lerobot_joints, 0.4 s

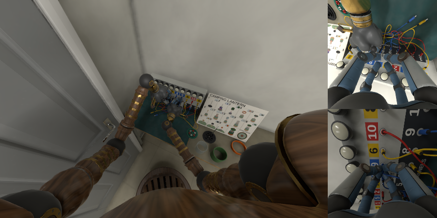R joints -25 -5 5 97 -89 -57 -47, 700 -271 162, 80 -59 -1, 42 57 -71, 0, tips 0 -9 177, 13 0 177, -1 9 178, -7 -1 177. L joints 1 30 -35 106 31 -100 -30, 657 -132 253, 21 -44 -87, -15 86 -48, 19, tips 0 19 179, 20 0 179, 0 -19 179, -20 0 179. Torso joints 470. Base. Head -10 54. Camera 108 -14 904, 57 -11 -81, -18 -98 0
{"right_j1.pos": -24.6, "right_j2.pos": -5.4, "right_j3.pos": 4.6, "right_j4.pos": 96.6, "right_j5.pos": -88.5, "right_j6.pos": -56.5, "right_j7.pos": -46.5, "right_grip.pos": 0, "right_thumb_x.pos": 0.0, "right_thumb_y.pos": -9.2, "right_thumb_z.pos": 177.1, "right_index_x.pos": 12.8, "right_index_y.pos": -0.5, "right_index_z.pos": 176.7, "right_middle_x.pos": -1.3, "right_middle_y.pos": 8.7, "right_middle_z.pos": 177.9, "right_ring_x.pos": -6.6, "right_ring_y.pos": -0.9, "right_ring_z.pos": 176.8, "left_j1.pos": 1.4, "left_j2.pos": 29.5, "left_j3.pos": -35.2, "left_j4.pos": 105.6, "left_j5.pos": 31.2, "left_j6.pos": -100.2, "left_j7.pos": -30.0, "left_grip.pos": 10, "left_thumb_x.pos": 0.0, "left_thumb_y.pos": 19.4, "left_thumb_z.pos": 179.2, "left_index_x.pos": 19.7, "left_index_y.pos": 0.2, "left_index_z.pos": 178.9, "left_middle_x.pos": 0.5, "left_middle_y.pos": -19.5, "left_middle_z.pos": 178.9, "left_ring_x.pos": -20.4, "left_ring_y.pos": 0.3, "left_ring_z.pos": 178.7, "t1.pos": 470.0, "forward.pos": 0.0, "left.pos": 0.0, "turn_left.pos": 0.0, "pan.pos": -10.5, "tilt.pos": 54.3}

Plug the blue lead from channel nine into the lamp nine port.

{"right_j1.pos": -24.6, "right_j2.pos": -5.4, "right_j3.pos": 4.6, "right_j4.pos": 96.6, "right_j5.pos": -88.7, "right_j6.pos": -56.6, "right_j7.pos": -46.4, "right_grip.pos": 15, "right_thumb_x.pos": 0.0, "right_thumb_y.pos": -24.7, "right_thumb_z.pos": 179.2, "right_index_x.pos": 24.3, "right_index_y.pos": -0.4, "right_index_z.pos": 179.5, "right_middle_x.pos": 0.2, "right_middle_y.pos": 25.3, "right_middle_z.pos": 179.0, "right_ring_x.pos": -25.7, "right_ring_y.pos": 0.1, "right_ring_z.pos": 178.9, "left_j1.pos": 1.4, "left_j2.pos": 29.5, "left_j3.pos": -35.3, "left_j4.pos": 105.7, "left_j5.pos": 31.2, "left_j6.pos": -100.2, "left_j7.pos": -30.0, "left_grip.pos": 10, "left_thumb_x.pos": 0.0, "left_thumb_y.pos": 19.8, "left_thumb_z.pos": 179.3, "left_index_x.pos": 19.7, "left_index_y.pos": -0.5, "left_index_z.pos": 178.9, "left_middle_x.pos": 0.5, "left_middle_y.pos": -19.3, "left_middle_z.pos": 178.9, "left_ring_x.pos": -20.5, "left_ring_y.pos": 0.3, "left_ring_z.pos": 178.8, "t1.pos": 470.0, "forward.pos": -0.3, "left.pos": 0.2, "turn_left.pos": 0.0, "pan.pos": -10.4, "tilt.pos": 54.2}
